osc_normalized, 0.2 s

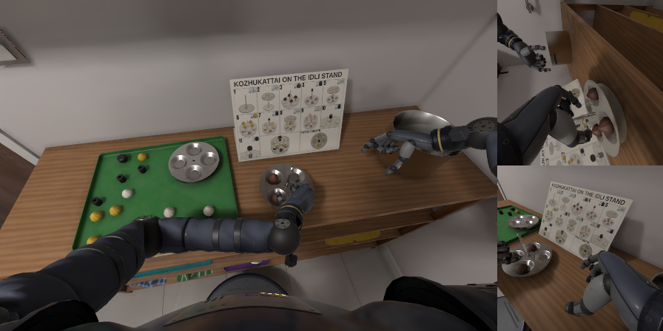R 463 -419 152, -19 46 -87, 92 38 0, 52, tips 15 1 124, 15 92 125, 6 44 74, -10 40 66, -22 39 60. L 404 -150 82, 78 20 -60, -25 97 0, 31, tips 15 -15 124, 15 -79 125, 6 -43 73, -10 -40 64, -21 -39 58. Base. Head -3 55. Camera 122 -5 642, 57 -3 -82, -6 -100 0

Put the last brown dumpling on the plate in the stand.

[0.000, 0.000, 0.000, 0.000, 0.000, 0.000, -0.08, 0.000, 0.000, 0.000, 0.000, 0.000, 0.000, 0.000, 0.000, 0.000, 0.000, 0.000, 0.000, 0.000, 0.000, 0.000, -0.034, 0.286, 0.016, -0.032, 0.138, -0.081, 0.34, 0.000, 0.000, 0.000, 0.000, 0.000, 0.000, 0.000, 0.000, 0.000, 0.000, 0.000, 0.000, 0.000, 0.000, 0.000, 0.000, 0.000, 0.000, 0.000, 0.000]
